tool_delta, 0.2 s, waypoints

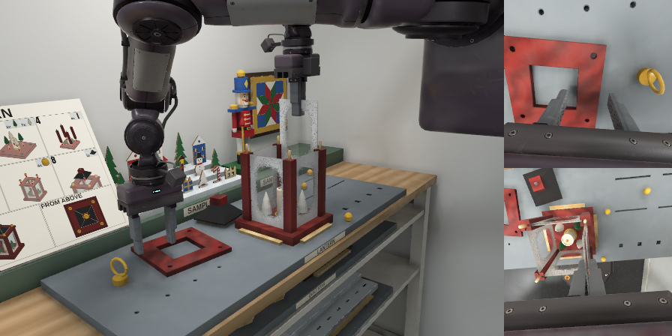R 99 117 931, 1 100 0, 65 0 76, 2. L -196 334 734, 0 100 0, -76 0 -65, 58. Base. Camera 391, -1 26 97, 100 3 0

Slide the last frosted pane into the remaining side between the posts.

R500500541500494500498 L500500500500500501500 B500500500
